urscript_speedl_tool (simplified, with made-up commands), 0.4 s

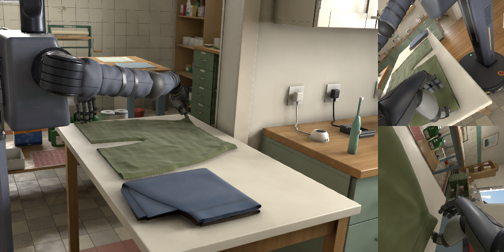R 0 456 1771, 52 83 17, -30 -1 95, 48, tips 15 15 124, 21 78 125, 4 79 125, -12 79 122, -27 81 109. L -424 469 1661, 0 100 0, -47 0 89, 48, tips 15 -15 124, 21 -78 125, 4 -79 125, -12 -79 122, -27 -81 109. Base. Camera 502, 1 28 96, 100 -5 0

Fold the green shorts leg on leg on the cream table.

right: speedl(in_tool([0.015, 0.010, 0.024, 0.02, -0.06, 0.01]), a=5)
right: rq_move(127)
right: set_thumb([0.000, 0.000, 0.000])
right: set_index([0.000, 0.000, 0.000])
right: set_middle([0.000, 0.000, 0.000])
right: set_ring([0.000, 0.000, 0.000])
right: set_little([0.000, 0.000, 0.000])
left: speedl(in_tool([0.000, 0.000, 0.021, 0.00, 0.00, 0.00]), a=5)
left: rq_move(127)
left: set_thumb([0.000, 0.000, 0.000])
left: set_index([0.000, 0.000, 0.000])
left: set_middle([0.000, 0.000, 0.000])
left: set_ring([0.000, 0.000, 0.000])
left: set_little([0.000, 0.000, 0.000])
set_base([0.000, 0.000, 0.000])
